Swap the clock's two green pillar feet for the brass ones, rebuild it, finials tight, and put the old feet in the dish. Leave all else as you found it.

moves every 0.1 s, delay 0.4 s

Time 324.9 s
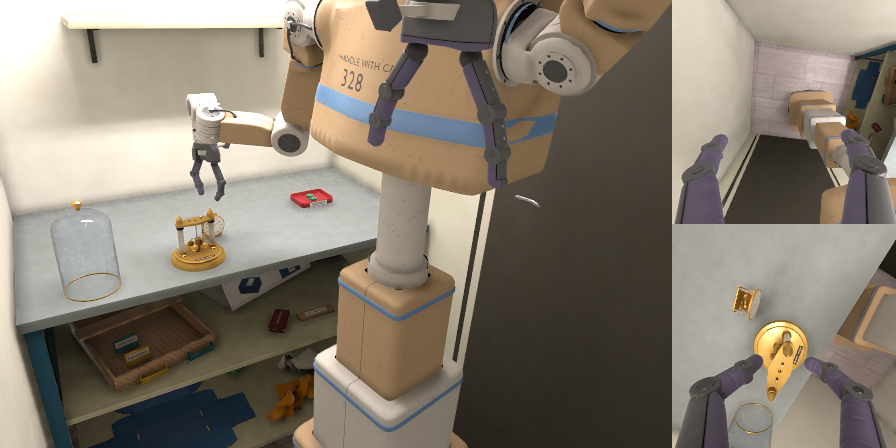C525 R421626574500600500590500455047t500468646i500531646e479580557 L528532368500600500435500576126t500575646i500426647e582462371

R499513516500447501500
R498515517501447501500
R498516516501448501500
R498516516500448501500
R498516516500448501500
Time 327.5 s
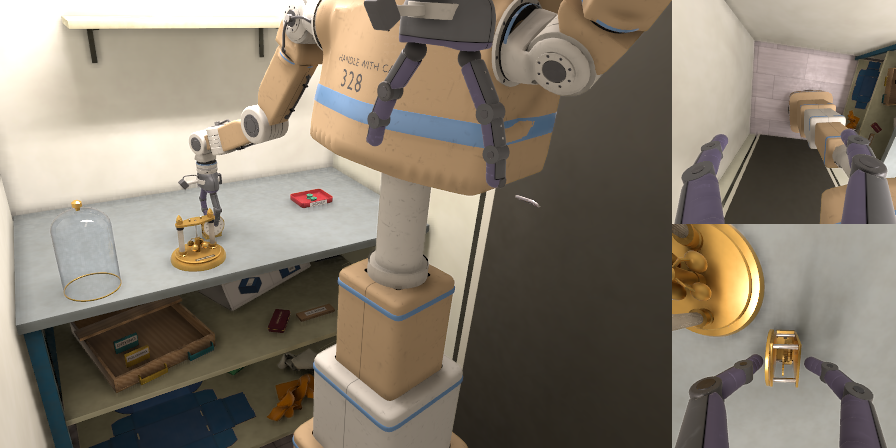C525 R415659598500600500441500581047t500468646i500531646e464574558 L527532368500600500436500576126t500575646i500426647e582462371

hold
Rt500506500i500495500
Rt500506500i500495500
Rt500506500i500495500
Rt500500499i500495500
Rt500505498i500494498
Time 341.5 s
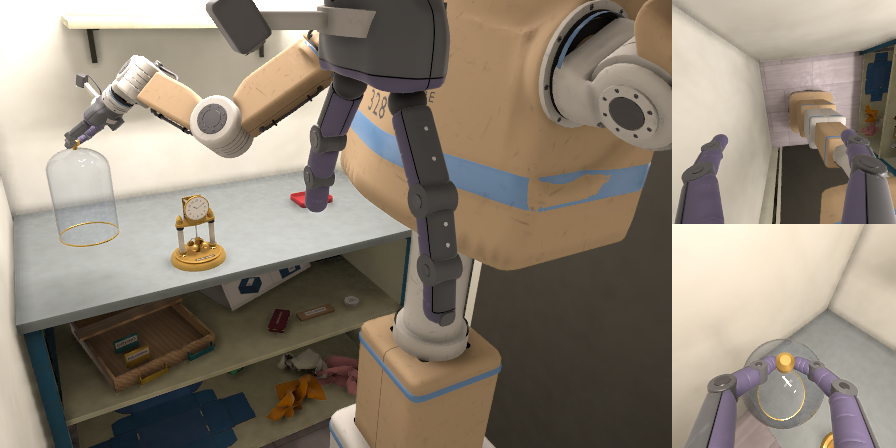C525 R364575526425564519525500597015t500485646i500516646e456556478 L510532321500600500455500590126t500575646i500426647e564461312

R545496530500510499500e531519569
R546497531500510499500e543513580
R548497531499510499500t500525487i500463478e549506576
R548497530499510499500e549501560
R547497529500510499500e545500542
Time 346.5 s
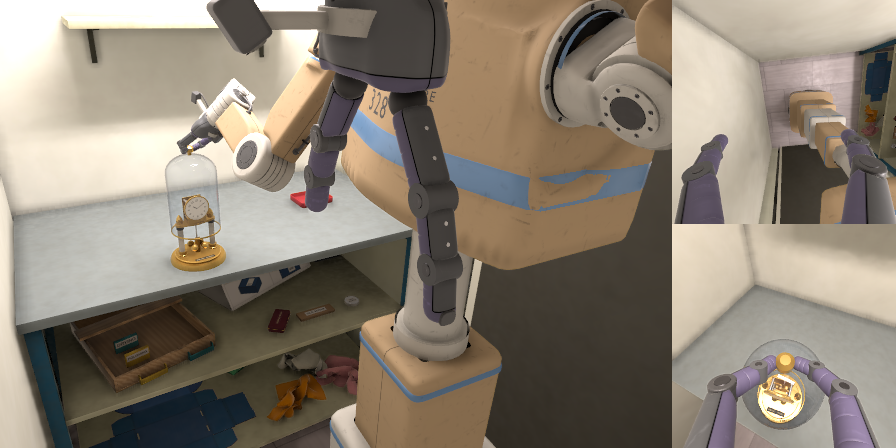C525 R414595563439564546560500580015t500485646i500516646e473572476 L510532321500600500455500590126t500575646i500426647e563462312

R502521499
R502514500
R502508500
R502505500i500462477
R502502500
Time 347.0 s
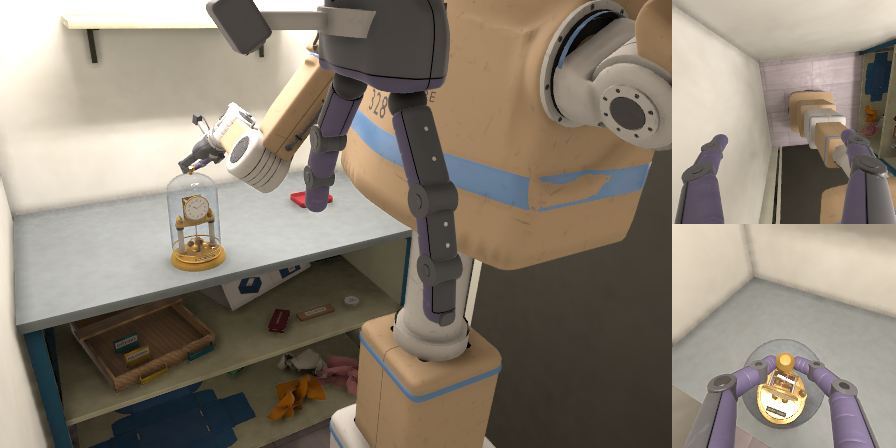C525 R414609563439564546560500580015t500485646i500516646e472571472 L510532321500600500455500590126t500575646i500426647e563462312

hold
hold
Rt500519491i500470484
Rt500507498i500489496
Rt500499500i500501500
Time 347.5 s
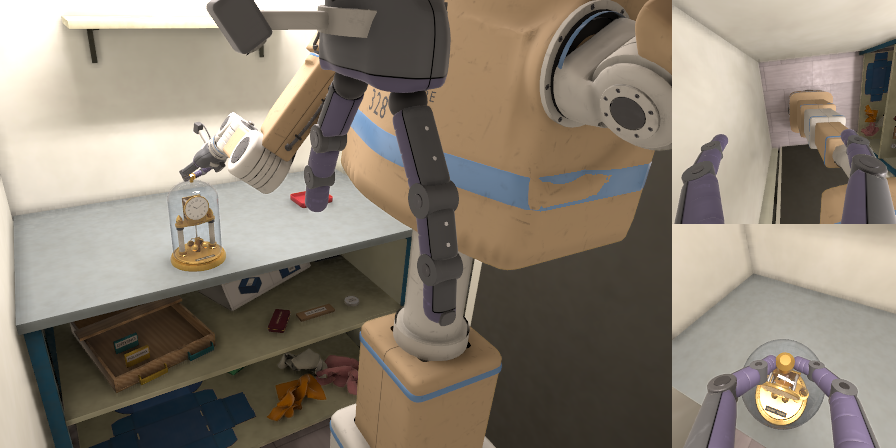C525 R414612563439564546560500580015t500485646i500516646e473571472 L510532321500600500455500590126t500575646i500426647e563462312

Rt500497500i500503500
Rt500496500i500504500
Rt500485500i500514500
Ri500511500
Rt500491500
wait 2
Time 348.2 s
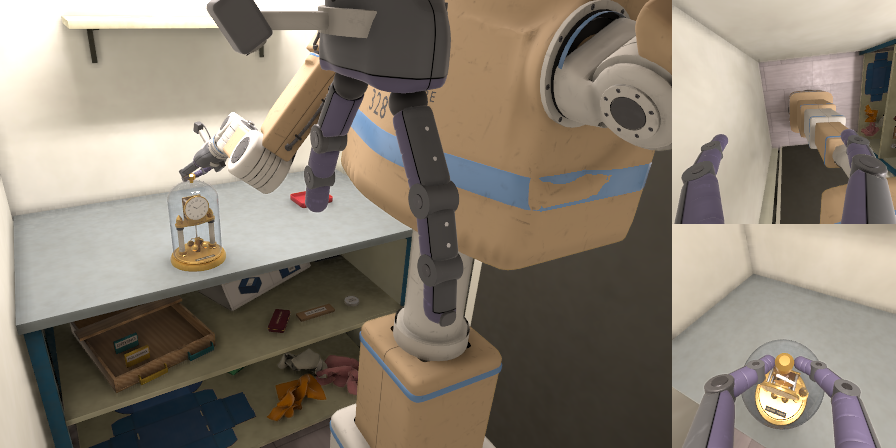C525 R414612563439564546560500580024t500480646i500521647e473571472 L510532321500600500455500590126t500575646i500426647e563462312

R502498499
R505492497
R509484494
R516472488
R521463484
R522462484
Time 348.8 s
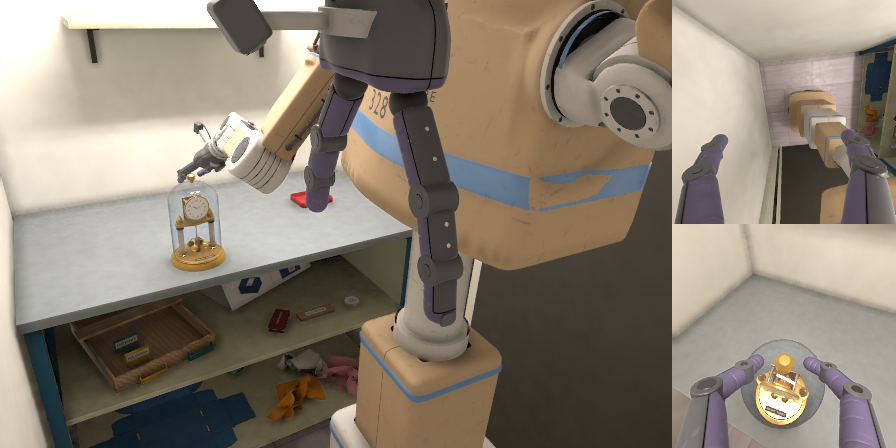C525 R415612563439564546560500580045t500469646i500530647e473571471 L510532321500600500455500590126t500575646i500426647e563462312

R521464487e529520511
R518468489e549534538
R512475492e564536568
R508486493e563522583
R505496495e539508558
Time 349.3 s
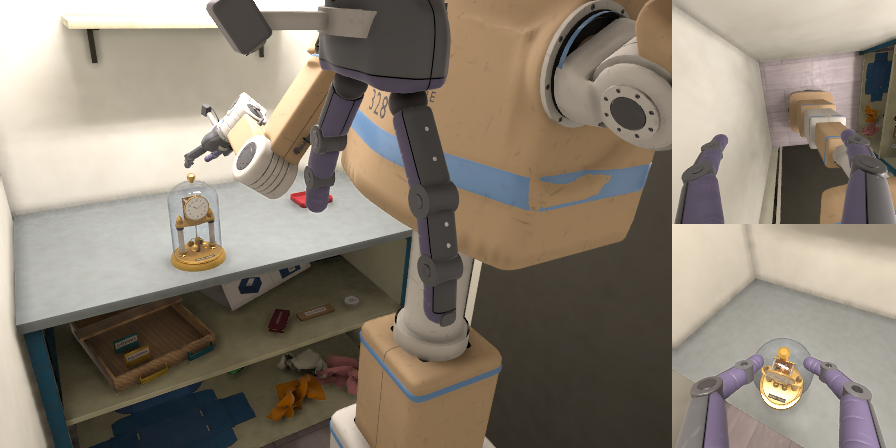C525 R424596557439564547561500580045t500469646i500530647e480574468 L510532321500600500455500590126t500575646i500426647e563462312

R503500497e514501525
Re502499506
hold
hold
R502499501
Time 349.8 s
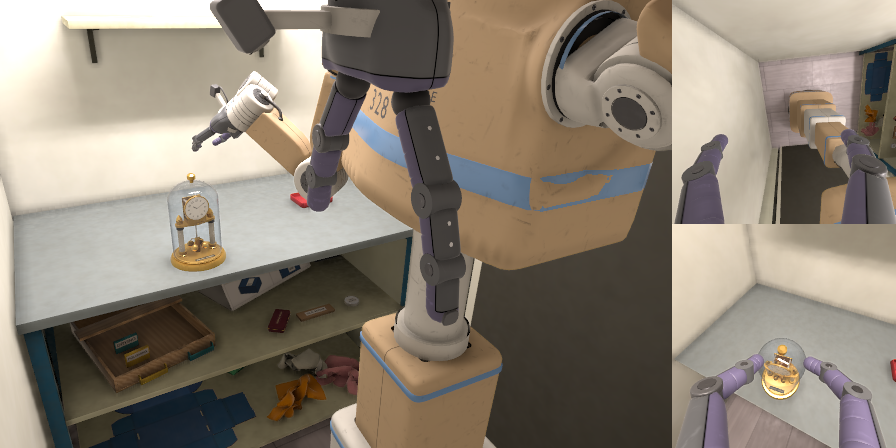C525 R428588553439564547561500580045t500469646i500530647e502584496 L510532322500600500455500589126t500575646i500426647e563462312

hold
hold
hold
hold
hold
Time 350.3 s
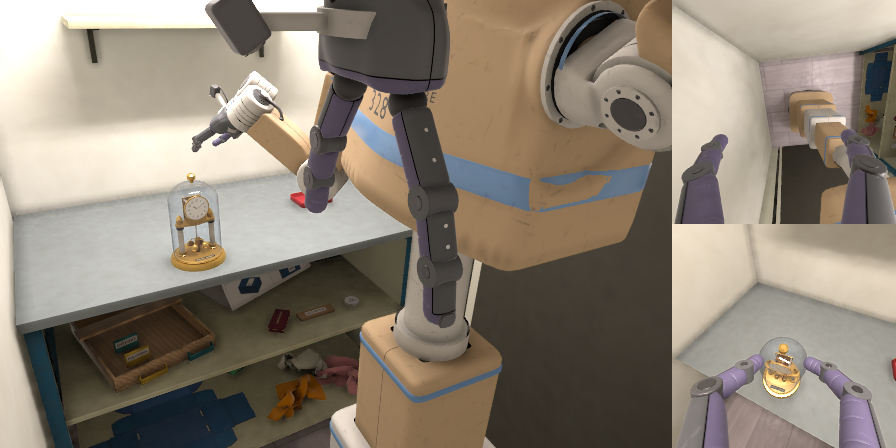C525 R428588553439564546560500580045t500469646i500530647e501584496 L510532321500600500455500590126t500575646i500426647e563462312

hold
hold
hold
hold
hold
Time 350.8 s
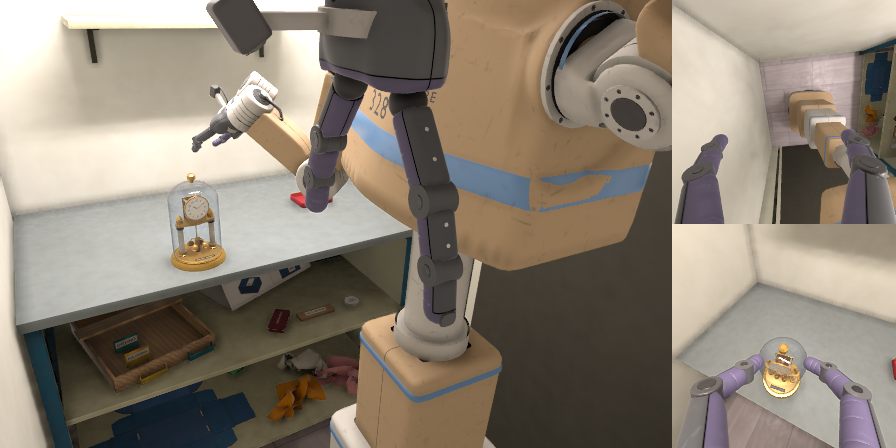C525 R428588553439564546560500580045t500469646i500530647e501584496 L510532321500600500455500590126t500575646i500426647e563462312

hold
hold
hold
hold
hold
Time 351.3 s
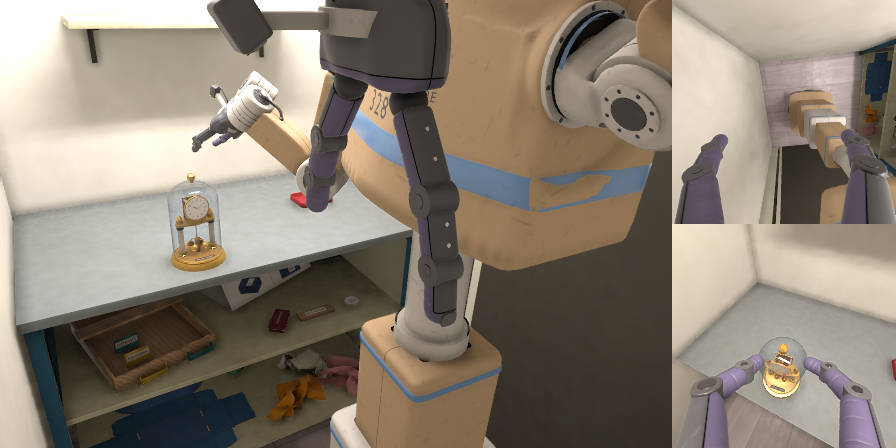C525 R428588553439564546560500580045t500469646i500530647e501584496 L510532321500600500455500590126t500575646i500426647e563462312

done
